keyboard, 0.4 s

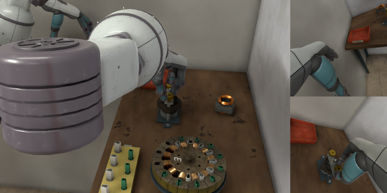R 68 546 820, 0 100 -2, 76 1 65, 7, tips 21 40 153, 24 80 154, 9 55 79. L -272 514 1123, 0 100 0, -89 0 -45, 119, tips 21 14 152, 30 -130 154, 6 -130 154. Base. Camera 652, 0 56 83, 100 0 0

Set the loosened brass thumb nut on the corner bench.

R> r5 q4 x7
